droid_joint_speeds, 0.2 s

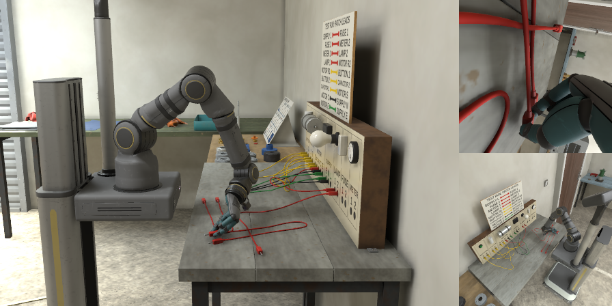R joints 25 47 23 118 109 -81 -76, 300 -164 18, -73 -26 -63, 34 -94 0, 0, tips 12 32 104, 14 51 105, 5 34 53. Torso joints 562. Base. Camera 327 -1383 499, 1 98 -21, 100 -1 0

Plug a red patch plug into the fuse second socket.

[-0.16, -0.39, 0.16, 0.20, -0.41, 0.10, -0.42, 1.00, 0.000, 0.000, 0.000, 0.000, 0.000, 0.000, 0.000, 0.000, 0.000, 0.000, 0.000, 0.000, 0.00]
